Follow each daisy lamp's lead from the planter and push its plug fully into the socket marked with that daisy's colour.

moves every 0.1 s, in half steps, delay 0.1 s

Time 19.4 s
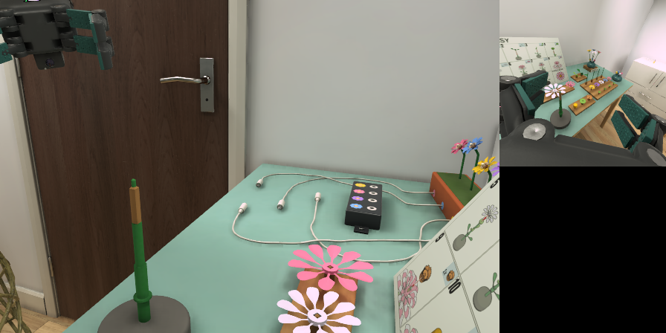C517 R445502349541530414409514461112e397405311

hold
B500500504
B500500514
B500500527
R501500504 B500500541
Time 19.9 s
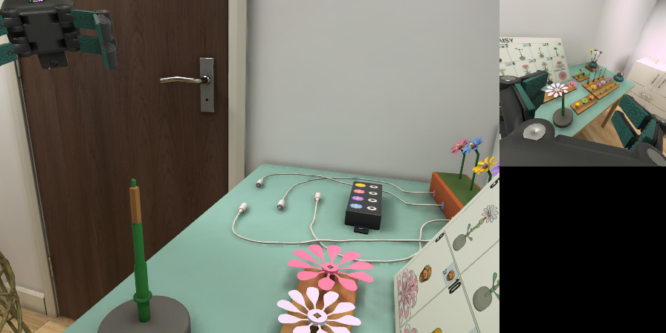C517 R447502354545530416411514458112e401405314

B500500552
B500500562
R501500502 B500500569
B500500573
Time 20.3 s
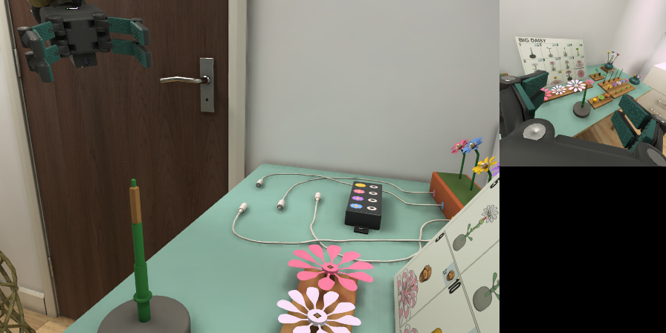C517 R454502381561530427421514440112e415406330

B500500574
B500500573
B500500570
B500500564
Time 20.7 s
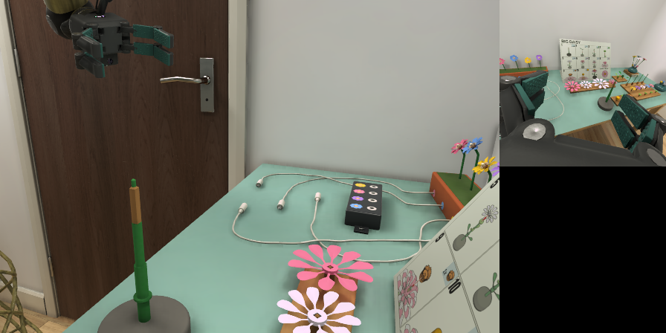C517 R456502407574530440434514426112e428406352

B500500554
B500500543
B500500531
B500500518
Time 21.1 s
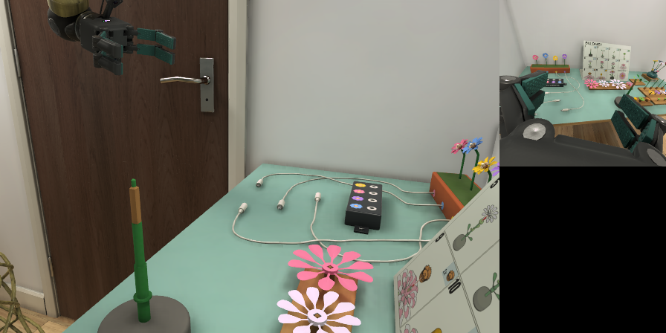C517 R454502425581530450445514418112e434406367

R501500497
R500500496
hold
hold
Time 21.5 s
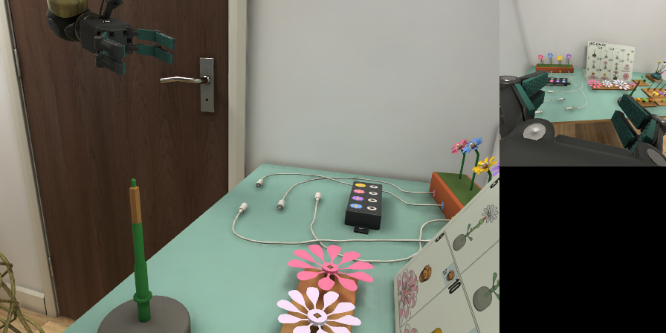C517 R453502426582530451446514417112e434406368

hold
R511508500493492509460e485482499
R521516499486484520460e474468495
R532524499481474530460e490480467
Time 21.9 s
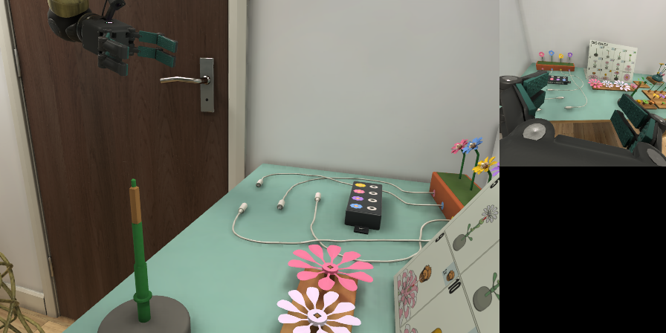C517 R456504426582534454450506414094e432402367

R542532499477466541460e512500436
R550538496476462545460e524512416
R550540496479460546500e526518409
R546538498481458547500
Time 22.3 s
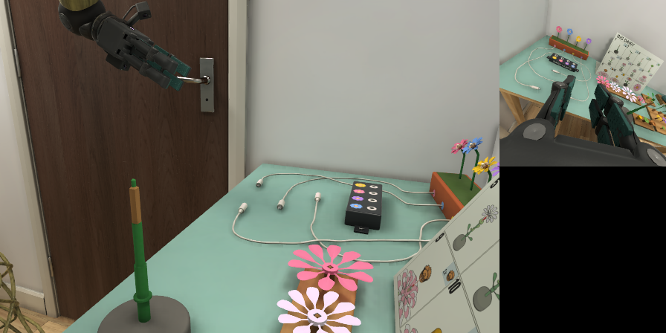C517 R466512425579553469477478405032e435404353

R548538497483458547500
R552540498485458546500
R552542498488458547500
R552542498490456547500
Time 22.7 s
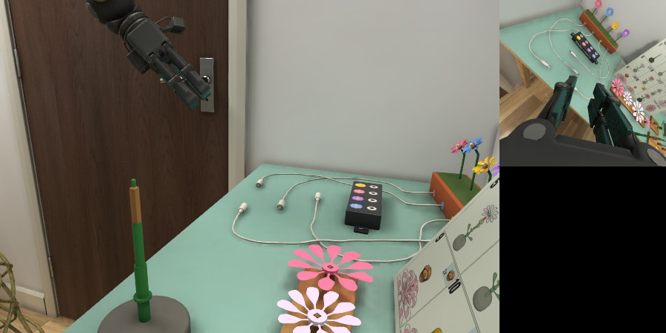C517 R476521425563575484517466408032e441411334

R552544498490456547500
R556546496490456547500
R559546497491456546500
R563548496493454545500e540588457
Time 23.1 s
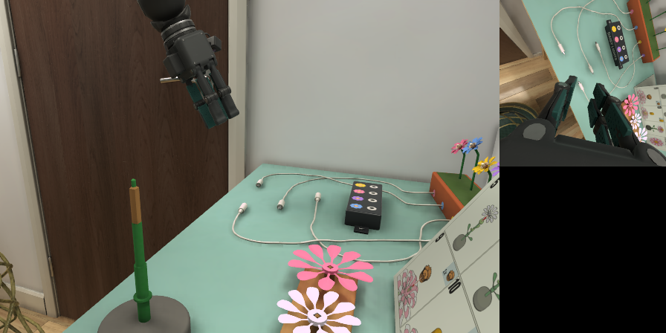C517 R488531424537593494557472422032e448425321

R564552495493452543500e543598471
R570556493493450539500
R573558496495448534500
R573556496496450525500
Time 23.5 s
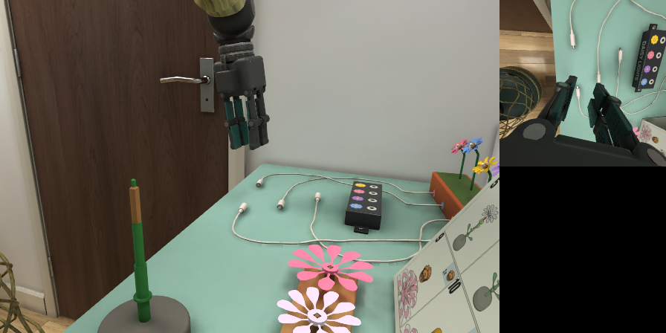C517 R504542423509600498586491450032e457446318

R569552496500456517500
R554542495502468510500
R537528497501480504500
R517512500502490499500
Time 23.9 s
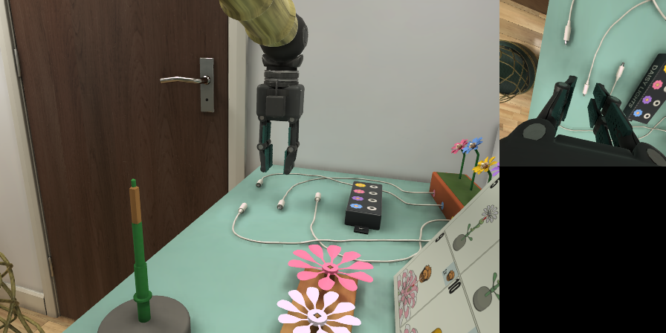C517 R516552422499600500596501473032e461460321

R503502501501496497500
hold
R501500502
R500500500
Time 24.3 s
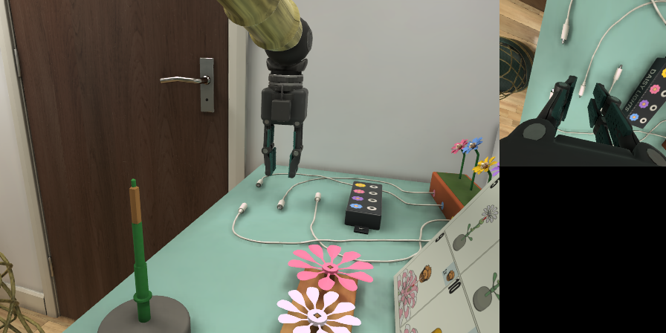C517 R516552422500600500597500475032e461460321

hold
R500498500
hold
hold
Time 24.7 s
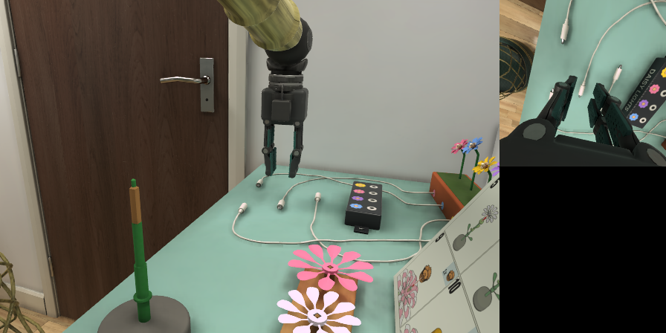C517 R516552422500600500597500475032e461460321

hold
hold
R499500503
hold
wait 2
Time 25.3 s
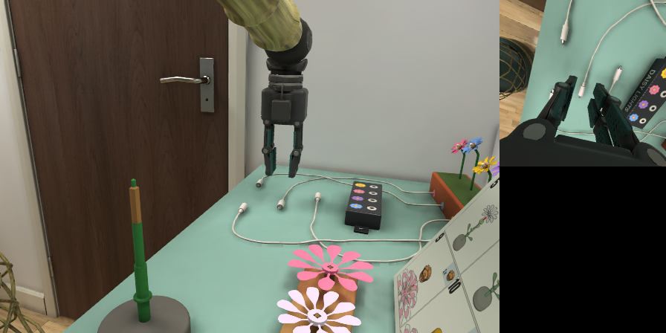C517 R516552423500600500597500475032e461460321

R501514502
R504530505
R507548506500498500500
R506556504
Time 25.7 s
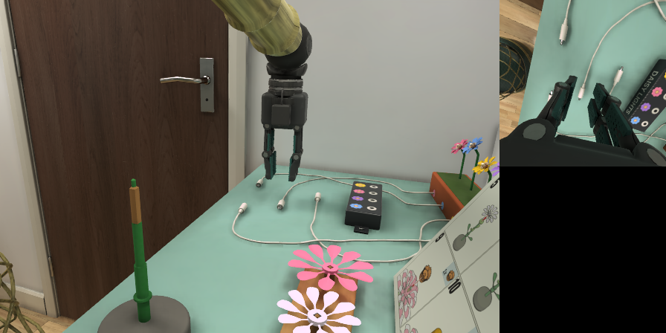C517 R517557423500600500597500475032e462463323

R501552502
R498540501
R500528500
R500518500
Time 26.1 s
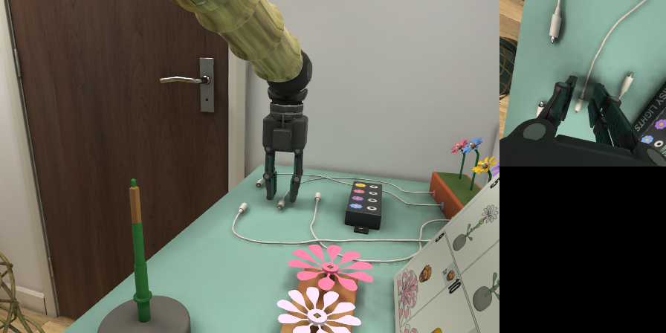C517 R517567424500600500597500476032e463469324

hold
R500502500
hold
hold
R500502500500500500468
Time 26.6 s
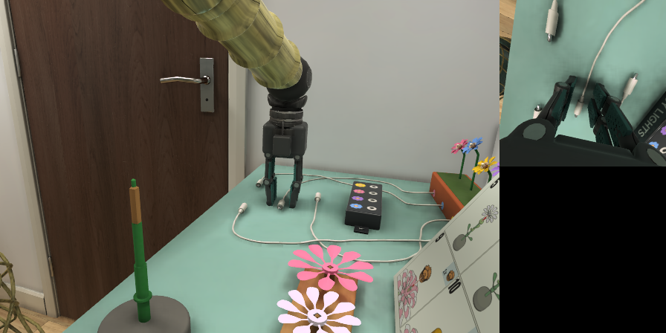C517 R517568424500600500597500476032e463469325

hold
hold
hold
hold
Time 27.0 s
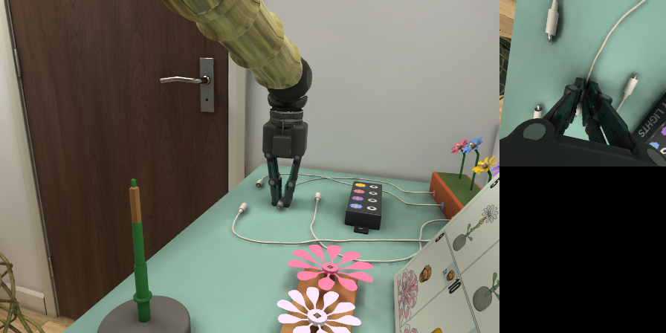C517 R517569424500600500597500476011e463469325

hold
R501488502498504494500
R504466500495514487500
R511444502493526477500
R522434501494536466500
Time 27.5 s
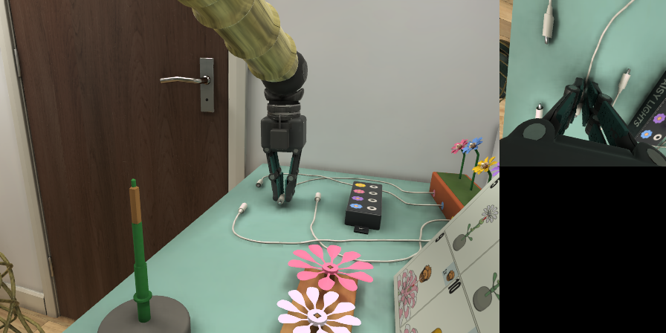C517 R519562424509600497593490466011e462461326

R530440501494542460500
R537450501497544456500
R541464502500544453500e489450538
R541472502503542452500
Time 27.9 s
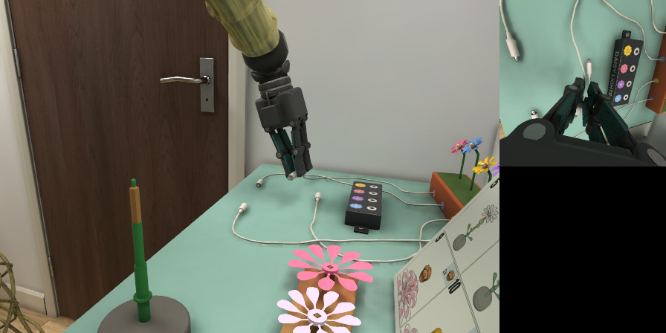C517 R526551424537592486570462439011e459447333

R543478501507540450500
R546482502509538450500
R546486502512536451500
R546490502515534449500
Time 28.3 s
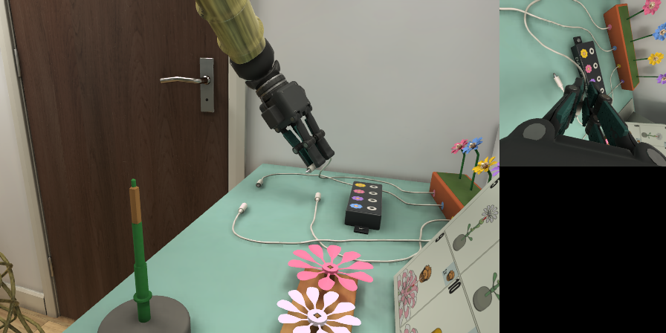C517 R536547424563574477533448421010e458443342

R545494500518532446500
R545496500520530446500
R544498498522526445500
R542500499522522445500
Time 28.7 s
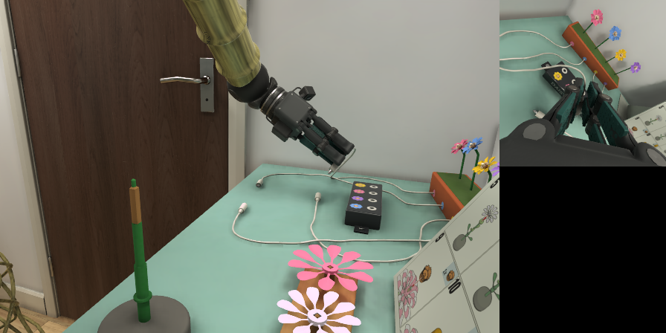C517 R546546424582549470494456410010e460448351

R542504497524518444500
R541510495526516443500
R537514495527512445500
R530518495524508450500
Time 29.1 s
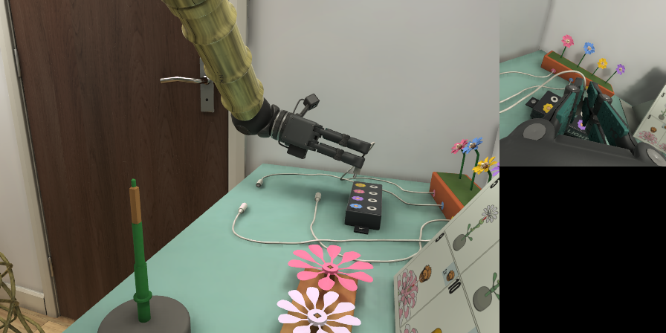C517 R555547423592520466470482407010e462461357

R521518494519504459500
R515516494512502470500
R509510497508500482500
hold
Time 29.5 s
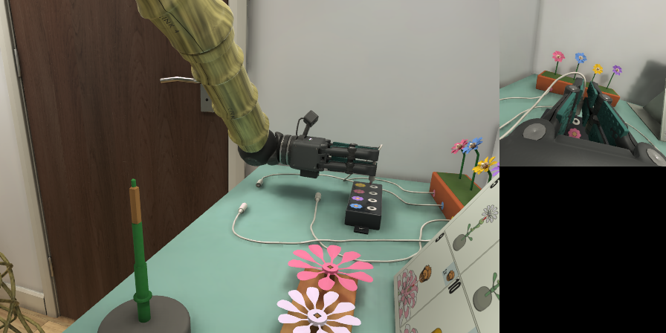C517 R559551422594502466466500406010e464471360

hold
hold
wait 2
R502504493
R501506487
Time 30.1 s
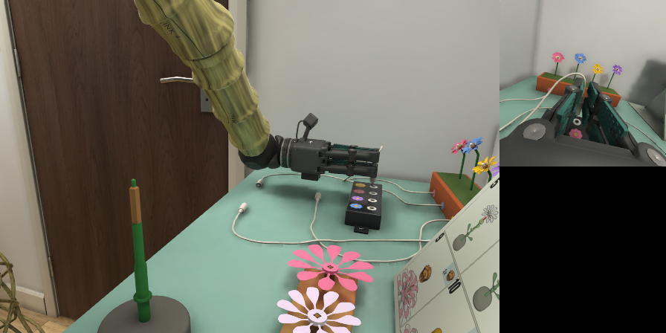C517 R559551422594501466466500406010e464471360

R500508489
R499510496
R500514500
R500516500
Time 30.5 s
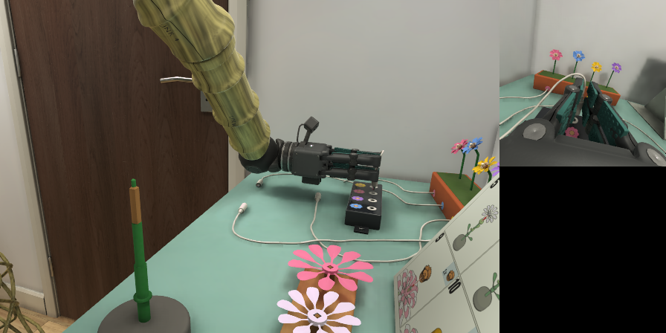C517 R559553420594501466466500406010e464473359

R500518500
R498520501
R498522501
R500528500
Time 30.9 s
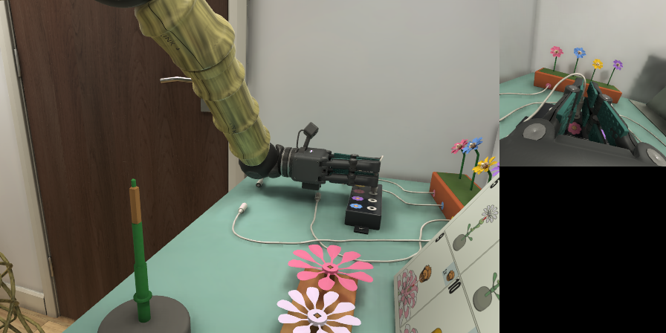C517 R559555420594500466466500406011e464476360

R500524500
R500518500
R500508500
R500498500
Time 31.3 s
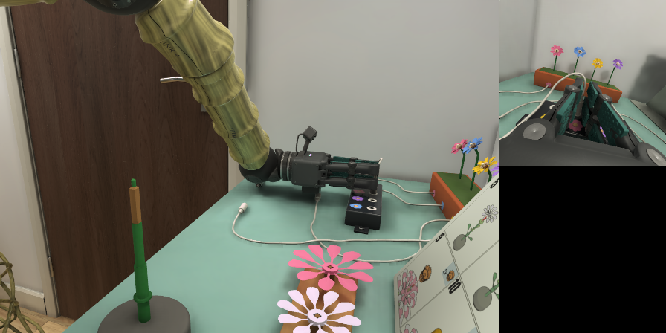C517 R559556420594499466466500406011e464476360

R500496500
hold
hold
R498496501500502500522
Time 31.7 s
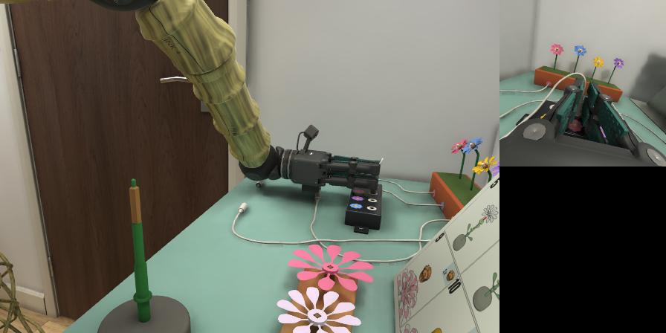C517 R559556420594501466466500406010e464475360

hold
hold
hold
R489498504499498503500
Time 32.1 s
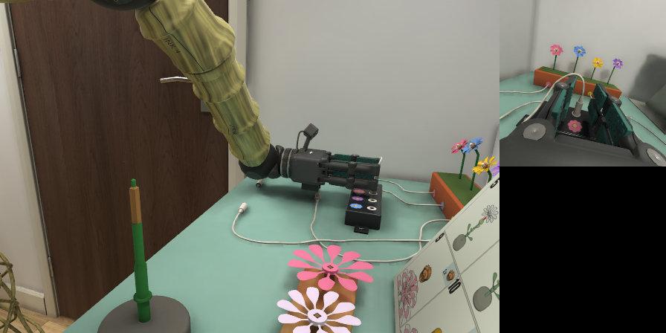C517 R559556420594501465465500406033e464475360

R464494513496498506500
R441488526490498519500e494454507
R427484538480498537500
R426480542475494552500
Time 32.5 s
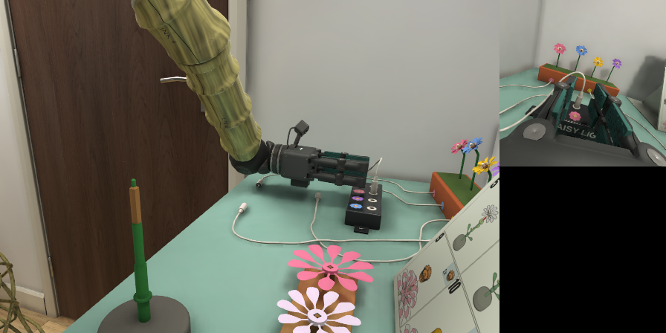C517 R550554424594509466467491406033e463466361

R436482539472490557500
R449486534470486558500
R457490533473482559500
R459490532475480558500
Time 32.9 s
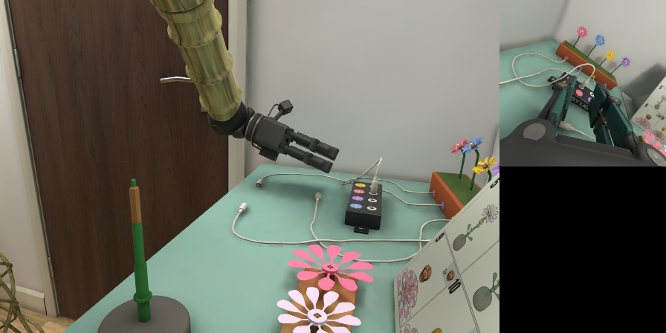C517 R537551433586540469486461409033e460453359

R460492530477476558500
R460498530479470557500
R460502530482468556500
R458506531484466555500
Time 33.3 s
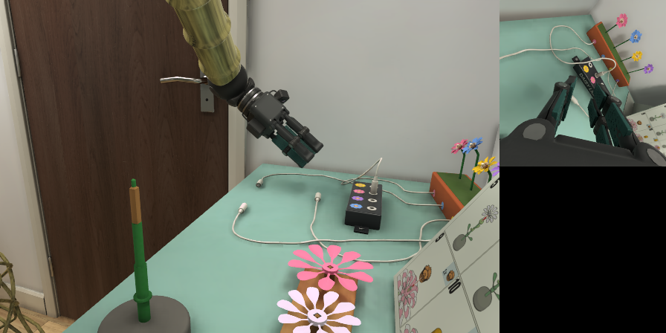C517 R528550439569568475522447418033e459447355

R460508530488462554500
R461512532492460552500
R460514530494458551500
R460516530497456550500
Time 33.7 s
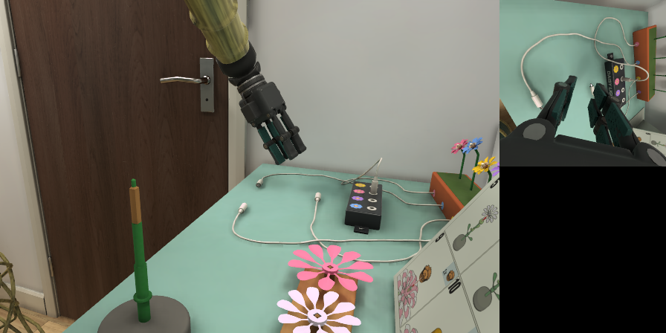C517 R519552446543589484563458435033e460451351

R458518531501454549500
R462518529504456545500
R467518525506460538500
R472516521507466531500
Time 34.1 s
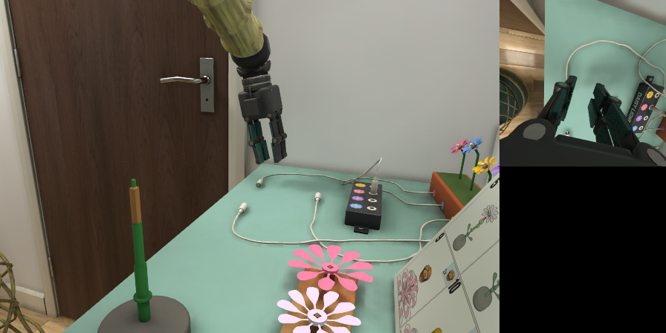C517 R510555453514599495591485460033e463462348

R480510514507476523500
R488506509505486513500
hold
hold
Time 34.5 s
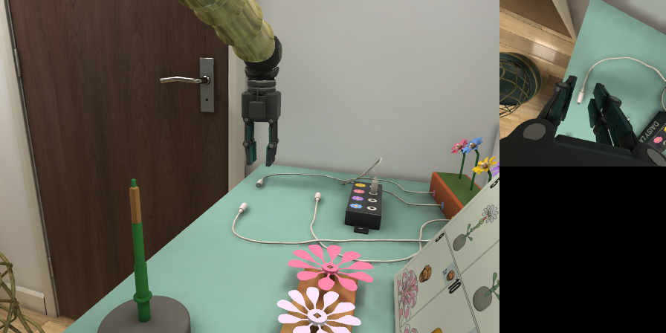C517 R506557456500600500597500475033e464468347

hold
hold
hold
R502518495
R507536489
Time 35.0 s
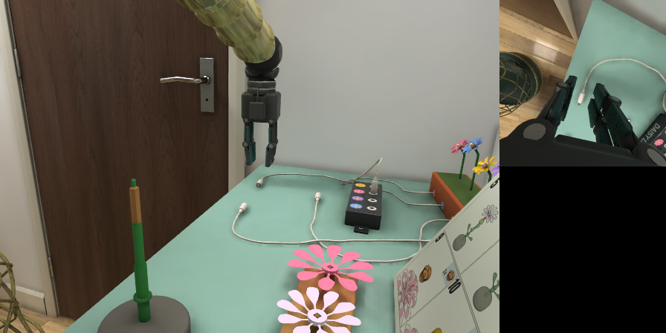C517 R507558455501600500597499475033e464468347

R505546492
R503544497
R501532502
R500520500
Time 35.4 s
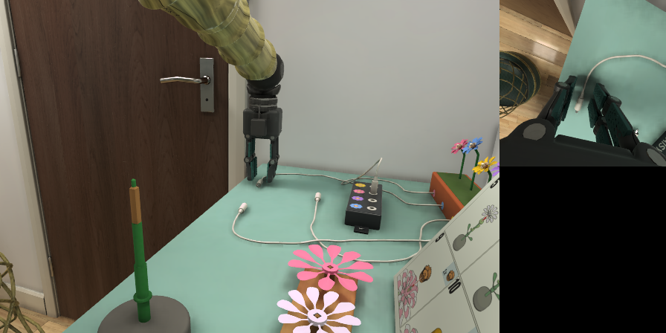C517 R508567454500600500597500475033e465473347

R499510498
hold
R500504500
hold
R500504500500498500467
hold
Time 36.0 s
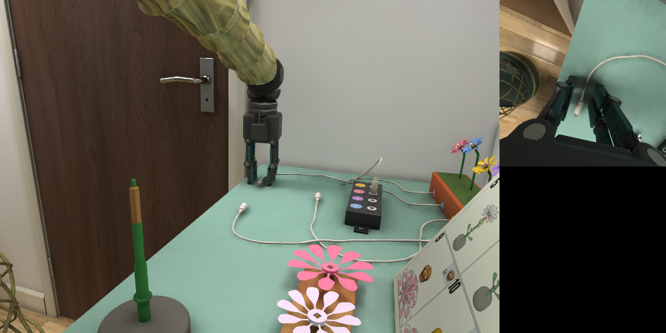C517 R507568454500600500597500475033e465474348

R500502500500500500500
hold
hold
hold
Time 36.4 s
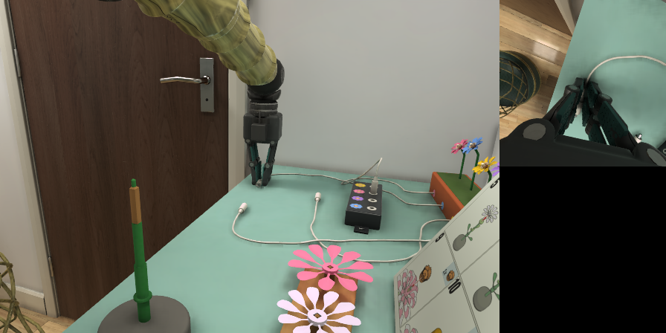C517 R507569454500600500597500475010e465474348

R500498500499502498500
R503478497497508493500
R507454491496518482500
R517436477493532470500e489430489
R529434464492540462500e485420488
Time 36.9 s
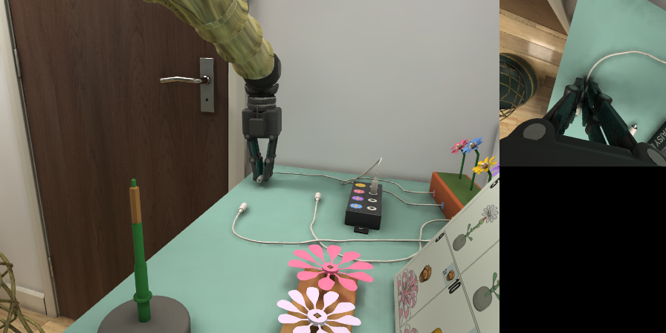C517 R509562452509600497594490466010e464465347

R538446454495544459500e483418494
R542458448498544456500e482426496
R543468443502544452500e483440496
R546476440503542452500
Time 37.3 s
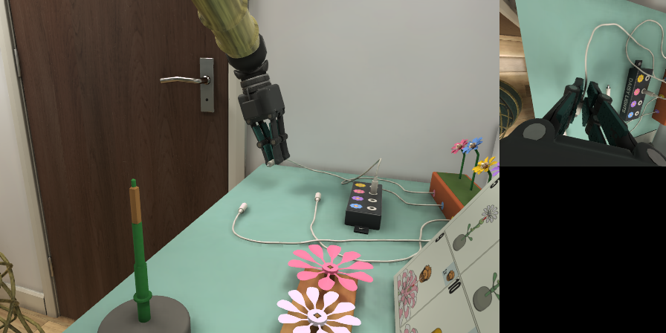C517 R517552442538592487570463439010e460449345

R548482439508540452500
R550486439512538451500
R551488436513534448500
R549490437515532448500
